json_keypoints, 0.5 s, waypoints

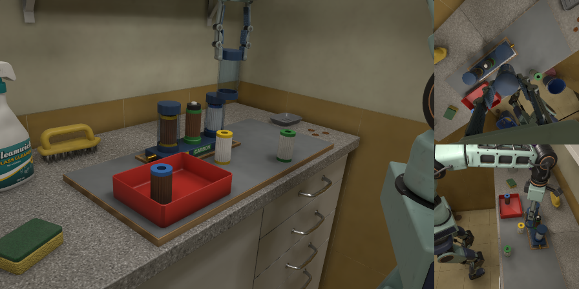R 469 -334 1167, 0 0 -100, -72 -70 0, 57. Base. Camera 244 553 1268, 25 -90 -36, -95 -29 7
{"arm": {"points": [469.8, -333.4, 1287.1, 497.0, -306.9, 1167.0, 442.0, -360.3, 1167.2]}, "base": [0.0, 0.0, 0.000]}

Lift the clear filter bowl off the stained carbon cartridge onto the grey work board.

{"arm": {"points": [417.0, -350.8, 1188.1, 448.5, -342.5, 1067.8, 383.1, -358.4, 1068.4]}}
